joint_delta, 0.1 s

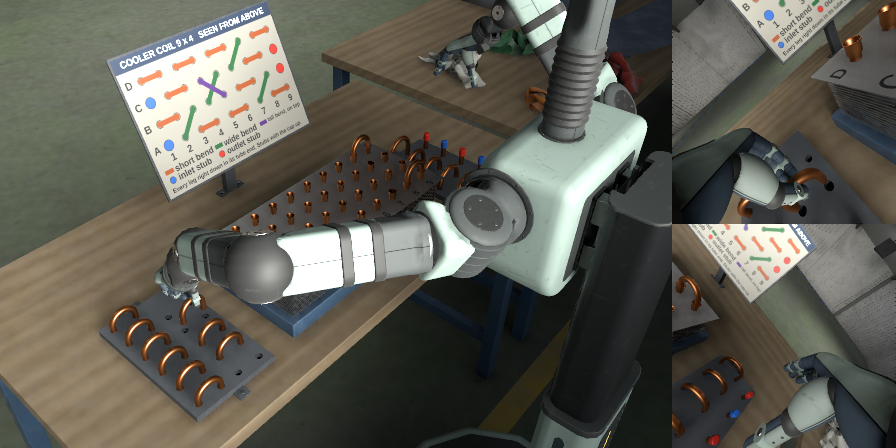R joints 140 -7 -61 116 -60 0 -15, 466 -377 1116, 0 1 -100, 100 1 0, 81, tips 13 -10 103, 18 89 104, 3 90 105, -11 90 102. L joints 115 66 37 93 22 0 -59, 537 381 934, -1 -18 -98, -100 1 1, 6, tips 12 -16 106, 16 -35 98, 4 -35 94, -8 -27 57. Torso joints 803. Base. Camera -271 883 1838, 51 -59 -63, -75 -66 0

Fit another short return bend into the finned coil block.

L592514502534586488513494t501490499i500503499m500503497r500500500 B500500500
